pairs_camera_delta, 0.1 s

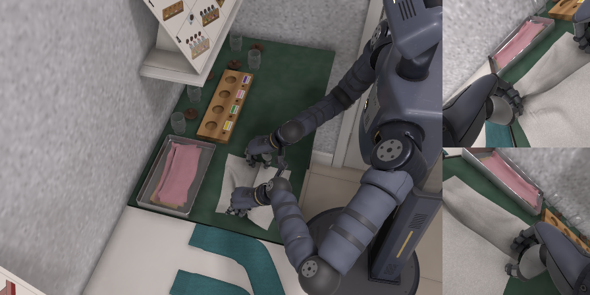R 126 59 1667, 4 61 79, -96 -20 20, 29, tips 14 17 125, 21 60 125, 4 62 125, -13 61 122, -28 64 109. L 74 194 1523, 1 61 79, 92 30 -24, 0, tips 17 -41 122, 21 -57 123, 4 -47 126, -12 -47 121, -27 -89 109. Base. Camera 1372, -5 -61 -79

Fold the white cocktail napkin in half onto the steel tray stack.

R: position x=-1 y=+1 z=+3 rotation rx=+0.2 ry=-0.2 rz=+0.2 grip=-6 thumb thumb_x=+1 thumb_y=+2 thumb_z=-1 index index_x=+0 index_y=-5 index_z=+0 middle middle_x=+0 middle_y=-5 middle_z=+0 ring ring_x=+0 ring_y=-6 ring_z=+0 little little_x=+1 little_y=-6 little_z=+0 | L: position x=-1 y=+0 z=+0 thumb thumb_x=-1 thumb_y=-3 thumb_z=-1 index index_x=+0 index_y=+0 index_z=+0 middle middle_x=+0 middle_y=+4 middle_z=-2 ring ring_x=+0 ring_y=+0 ring_z=+0 little little_x=+0 little_y=-1 little_z=+0 | base forward=+0 left=+0 turn_left=+0.0
